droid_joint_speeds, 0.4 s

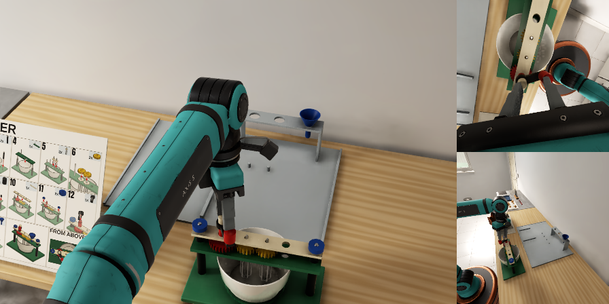R joints 1 -15 103 -6 99 -127, 472 -30 1065, -13 -10 -99, -80 -57 16, 38. Base. Camera -219 -282 1801, 74 26 -62, 33 -94 0

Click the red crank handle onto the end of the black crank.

[-0.01, 0.03, -0.10, -0.02, 0.12, 0.00, 0.66, 0.000, 0.000, 0.000]
